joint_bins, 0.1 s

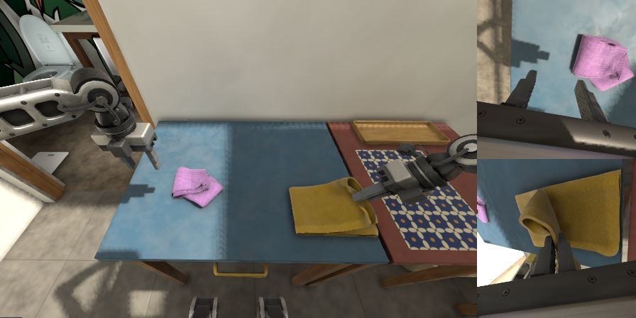R joints 78 87 -103 109 -63 56 9, 338 -310 207, 2 56 -83, -4 -83 -56, 6. L joints 78 58 -85 110 -98 87 51, 414 251 249, 0 0 -100, -2 -100 0, 58. Torso joints 437. Base. Head 0 50. Camera 117 0 623, 64 0 -77, 0 -100 0

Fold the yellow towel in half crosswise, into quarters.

122 126 126 116 141 126 110 9 128 128 128 128 128 128 128 135 128 128 128 128 128 128
